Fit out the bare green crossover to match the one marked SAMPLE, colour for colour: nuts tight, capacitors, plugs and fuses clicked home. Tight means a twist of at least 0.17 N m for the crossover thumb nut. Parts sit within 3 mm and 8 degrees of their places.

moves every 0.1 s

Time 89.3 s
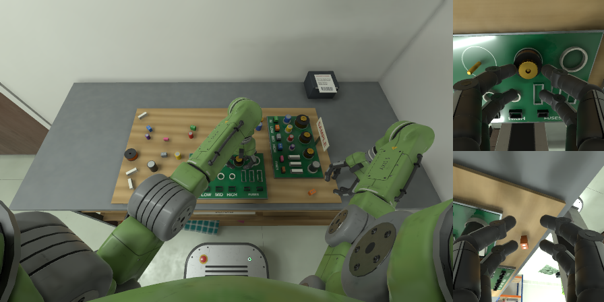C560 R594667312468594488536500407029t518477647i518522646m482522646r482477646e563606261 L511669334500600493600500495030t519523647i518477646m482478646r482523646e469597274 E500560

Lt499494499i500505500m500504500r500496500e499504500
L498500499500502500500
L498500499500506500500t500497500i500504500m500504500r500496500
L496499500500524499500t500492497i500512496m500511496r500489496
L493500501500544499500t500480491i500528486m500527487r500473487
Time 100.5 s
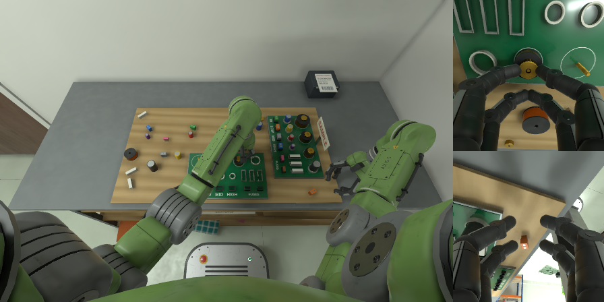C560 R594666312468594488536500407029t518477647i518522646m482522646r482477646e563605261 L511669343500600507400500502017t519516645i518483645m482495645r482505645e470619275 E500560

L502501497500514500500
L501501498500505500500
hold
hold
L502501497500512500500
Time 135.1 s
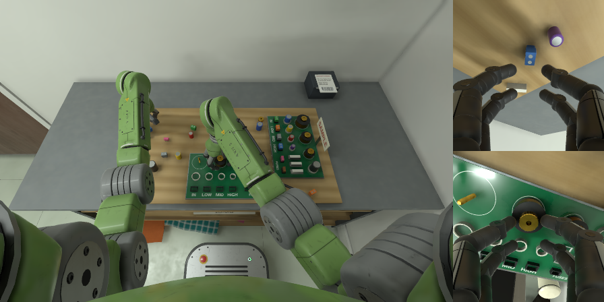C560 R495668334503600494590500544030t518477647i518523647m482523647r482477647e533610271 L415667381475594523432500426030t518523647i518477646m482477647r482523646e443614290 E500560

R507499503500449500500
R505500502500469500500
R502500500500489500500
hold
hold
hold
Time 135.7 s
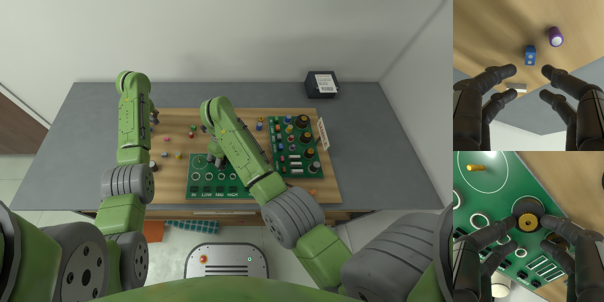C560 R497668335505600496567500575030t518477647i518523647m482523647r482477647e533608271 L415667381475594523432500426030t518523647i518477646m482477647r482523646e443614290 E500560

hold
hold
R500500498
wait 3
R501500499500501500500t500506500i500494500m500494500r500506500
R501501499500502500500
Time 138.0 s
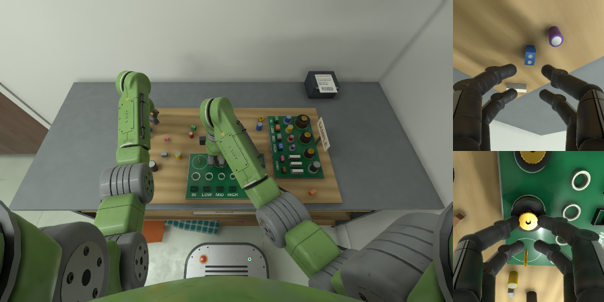C560 R489668338494600500498500400020t518482647i518518646m482515646r482486646e532622273 L415667381475594523432500426030t518523647i518477646m482477647r482523646e443613290 E500560

R503501506500554500500t501502499
R505501505500554501500
R506501505500555501500i500499500
R507501503500555500500t500505499i500496499m500497499r500503499
R508501502500555500500t500508498i500492498m500494498r500507498
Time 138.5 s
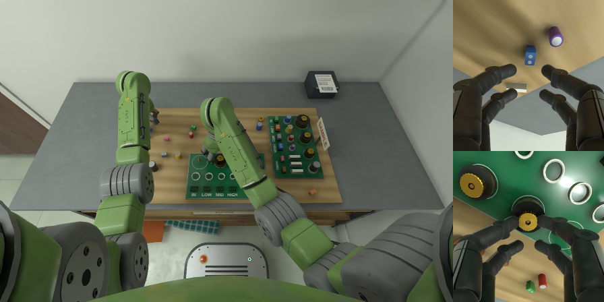C560 R492668342497600506413500451020t518482647i518518646m482515646r482486646e531626274 L415667381475594523432500426030t518523647i518477646m482477647r482523646e443613290 E500560

R508501501500554500500i500491497m500493497r500508497
R508501499500554500500i500493498m500496499r500504499
R508501497500555500500t500505498i500495498m500501500r500499500
R508501496500555500500t500504499i500496499m500503501r500496501
R507501495500555500500t501503499i500497499m500504501r500495501
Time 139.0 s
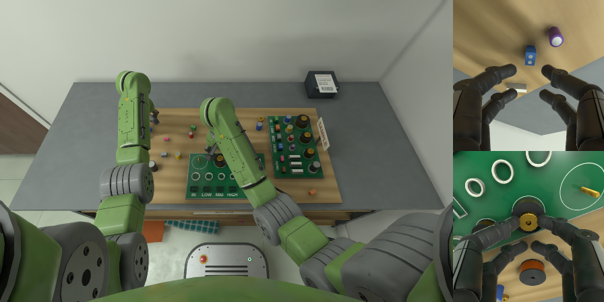C560 R496668342503600506413500549019t518483647i518518646m482511644r482490645e531628275 L415667381475594523432500426030t518523647i518477646m482477647r482523646e443613290 E500560

R506501493500555500500m500504501r500496501
R504501492500554500500i500498499m500503501r500497501
R503501492500554500500i500497500r500499501
R502501491500554500500t500505499i500494499m500498500r500502500
R501501492500551499500t500506498i500492498m500495499r500505498
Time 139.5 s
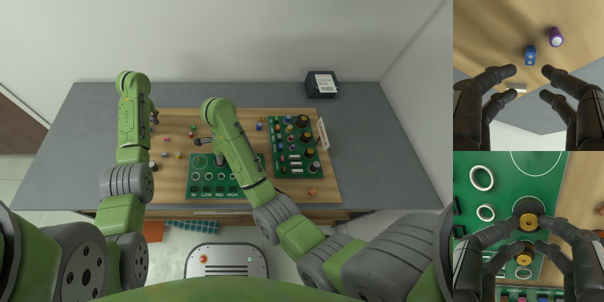C560 R498668338506600500498500600020t518483647i518519646m482514645r482487646e531630275 L415667381475594523432500426030t518523647i518477646m482477647r482523646e443613291 E500560

R500501495500532499500m500496499
Rt500504499i500494499m500499500r500501500
R501501499500502500500i500496499m500502501r500498501
Rt501503499i500497499m500503501r500496501
Rm500503501
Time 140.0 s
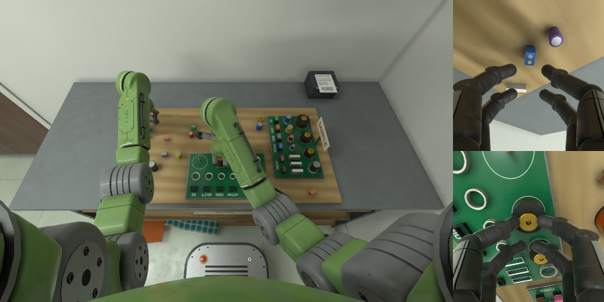C560 R498668337506600498526500596020t518483647i518518646m482512645r482489645e531631275 L415667381475594523432500426030t518523647i518477646m482477647r482523646e443613291 E500560

Rt500502500i500498500
R501500499500499499500t500501500i500499500m500499500r500501500
R501499500500494499500t500499500i500501500
R501499503500474499500i500501500m500500499r500501500
R501500506500453500500t500498500i500502500m500502500r500499500
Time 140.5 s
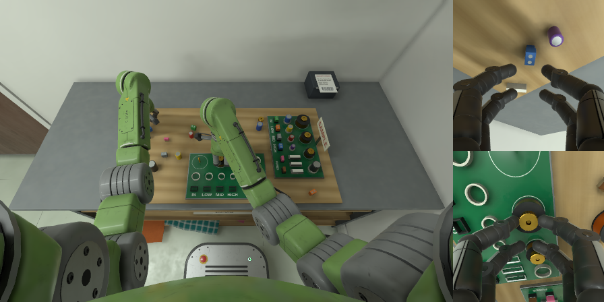C560 R498668338507600499510500600022t518482647i518519647m482513645r482488645e531630275 L415667381475594523432500426030t518523647i518477646m482477647r482523646e443613290 E500560

R499500507500443500500t500497500i500503500m500503500r500497500
R498499506500442500500t500495500i500505500m500507500r500493500
R497500505500442500500t500495500i500506500m500507501r500492501
R495500505501442500500t500498500m500507501r500493501
R493499504500442501500r500495501
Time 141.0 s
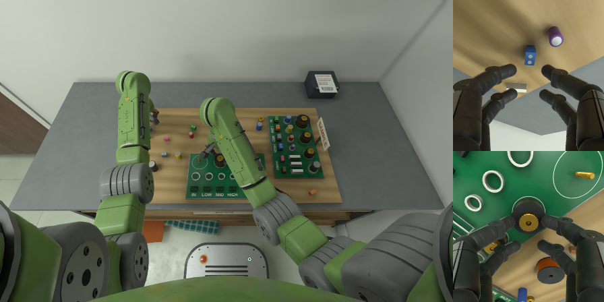C560 R496668342504600506416500554033t518476647i518525646m482520646r482480646e531629274 L415667381475594523432500426030t518523647i518477646m482477647r482523646e443613290 E500560

R493499502500442500500i500500501
R493499500501442500500i500497500
R493499497500442500500
R493499496500443500500
R494500495500442501500
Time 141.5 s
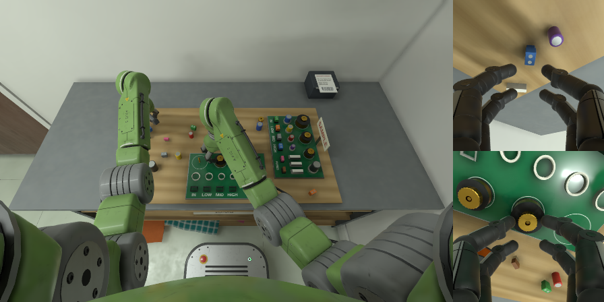C560 R492668342497600506414500449031t518476647i518523646m482522646r482478646e531626274 L415667381475594523432500426030t518523647i518477646m482477647r482523646e443613290 E500560

R495499493500442501500
R497499492500442500500
R498499491500442500500
R499500491500442500500
R502499491500442500500
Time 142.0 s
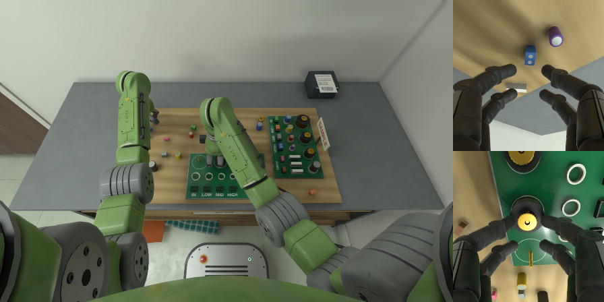C560 R489668338494600499507500400031t518476647i518523646m482522646r482478646e532622273 L415667381475594523432500426030t518523647i518477646m482477647r482523646e443613290 E500560

R504499491500442501500
R505499492500442501500
R506500493500442500500
R507500495500442500500
R508500496500442500500
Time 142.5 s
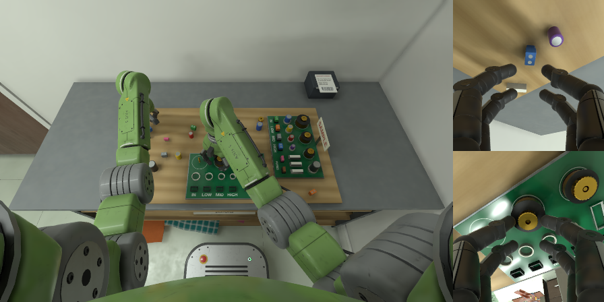C560 R492668334498600493592500461031t518476647i518523646m482522646r482478646e532617272 L415667381475594523432500426030t518523647i518477646m482477647r482523646e443613290 E500560

R509500498500442500500
R509499500500442500500
R509499502500442500500
R508500503500446501500
R505500502500466501500
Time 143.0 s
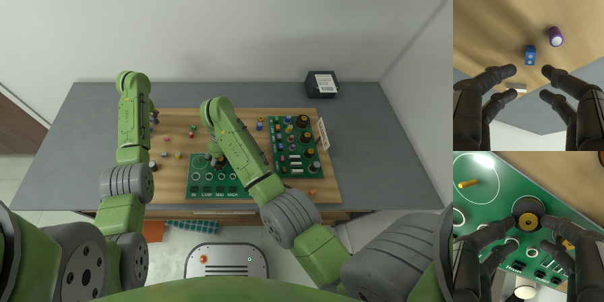C560 R496668335504600495578500563031t518476647i518523646m482522646r482478646e533611271 L415667381475594523432500426030t518523647i518477646m482477647r482523646e443613290 E500560

R502500500500488500500
hold
hold
Rt500504499i500498500m500498500r500502500
R500500498500501500500t500506499i500496500m500496500r500504500
R500500498500502500500t500505500m500496500r500504500
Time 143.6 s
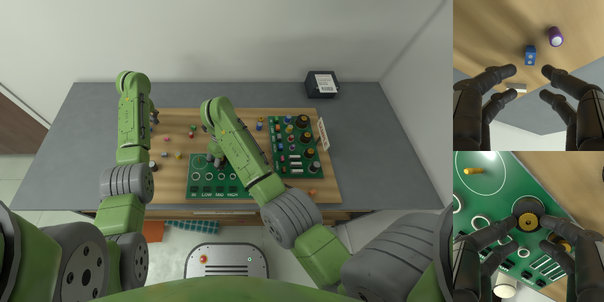C560 R497668335505600495571500570026t518480646i518521646m482521646r482479646e533610271 L415667381475594523432500426030t518523647i518477646m482477647r482523646e443613290 E500560

R500500498500506500500t500503500i500496500m500496500r500504500
R497500497500524500500t500502499i500496499m500495499r500505499
R495500496500544500500t500513495i500481493m500481493r500519493
R494500497500553500500t500521490i500468484m500470484r500530484
R493500498500554500500t500521490i500468484m500473485r500527485
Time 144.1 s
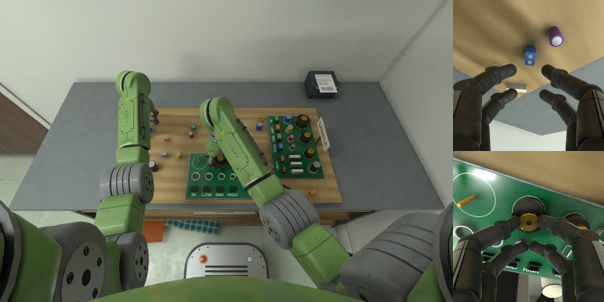C560 R494668334502600493598500521018t518484645i518518646m482506642r482494642e532613272 L415667381475594523432500426030t518523647i518477646m482477647r482523646e443613290 E500560

R493500499500554500500t500519492i500472487m500484492r500516492
R493499500500554500500t500516494i500477491m500489496r500511496
R494499502500554500500t500514495i500480492m500492497r500508497
R494500503500555500500t500511496i500483494m500495498r500505498
R496500504500555500500t500508497i500487496m500499500r500501500
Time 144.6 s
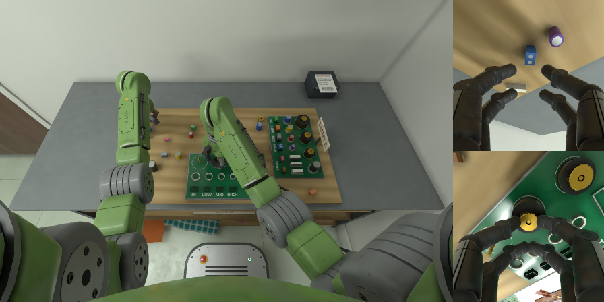C560 R490668335495600495568500427018t518484646i518518646m482506642r482494642e532619273 L415667381475594523432500426030t518523647i518477646m482477647r482523646e443613290 E500560

R497500505500554500500t500506498i500491497m500502501r500498501
R498500506500554500500t500505499i500494499m500504502r500496502
R499500506500555500500t501504499i500496499m500505502r500495502
R501500506500555500500t501503499i500497499m500505502r500495502
R503501506500554500500i500498499m500505501r500495501
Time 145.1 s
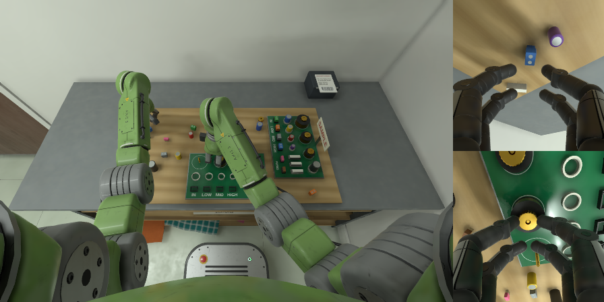C560 R489668339494600502472500404020t519482647i518518646m482511645r482489645e531625274 L415667381475594523432500426030t518523647i518477646m482477647r482523646e443613290 E500560

R504501505500554500500t500503499m500504501
R506501504500554500500i500499500r500497501
R507501503500555500500t500505499i500495499m500498500r500502500
R508501502500555500500t500509497i500490497m500493497r500507497
R508501500500554500500t500510497i500489497m500491497r500509497
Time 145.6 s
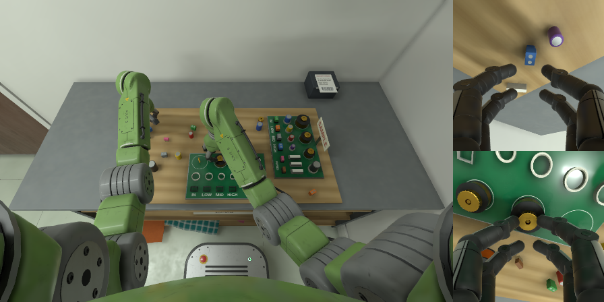C560 R493668343498600506403500475020t518482647i518518646m482512645r482488645e531628275 L415667381475594523432500426030t518523647i518477646m482477647r482523646e443613290 E500560

R508501498500554500500t500508497i500492497m500496498r500504498
R508501497500555500500t500506498i500494498m500501500r500499500
R507501496500555500500t500504499i500496499m500504502r500496502
R506501494500554500500i500497499m500505502r500495502
R506501493500554500500t501503499i500498500m500505502r500495502
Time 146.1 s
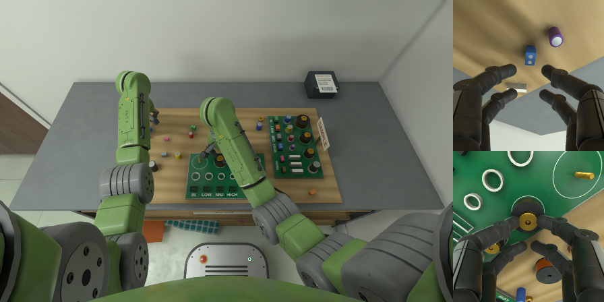C560 R496668341505600505428500570020t518482647i518518646m482511645r482489645e530630275 L415667381475594523432500426030t518523647i518477646m482477647r482523646e443613290 E500560

R504501492500555500500
R503501491500555500500i500498500r500497501
R501501491500555499500t500504499i500497499m500500499r500500499
R500501492500550499500t500505498i500495498m500498499r500503499
R500501494500531500500t500506498i500494498m500497499r500504499
